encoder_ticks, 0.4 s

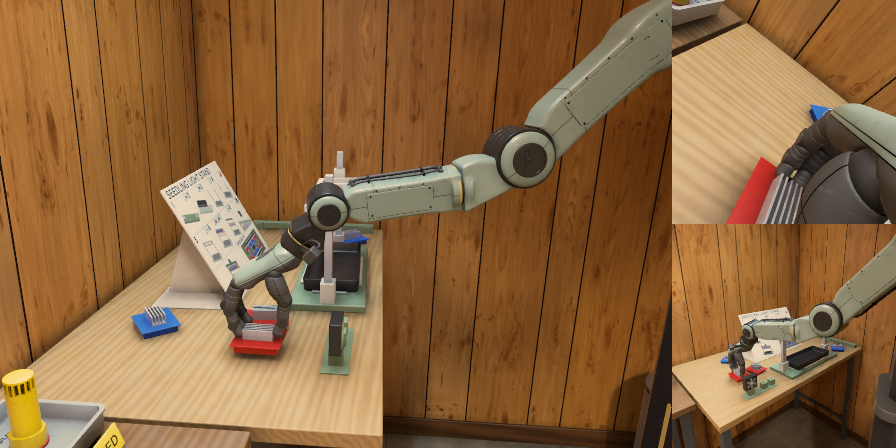R joints -81 38 44 -9 -46 16, 205 725 49, 0 0 -100, 35 94 0, 52, tips 19 21 148, 27 92 150, 5 93 149, -16 87 145. Torso joints 769. Base. Camera -667 800 489, 93 -23 -27, -24 -97 1
1131,2480,2544,1942,1529,2225,52,19,21,148,27,92,150,5,93,149,-16,87,145,769,0,0,2048

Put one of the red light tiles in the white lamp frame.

1147,2448,2756,1972,1369,2170,37,21,33,146,27,83,149,5,89,149,-16,86,146,769,0,0,2048
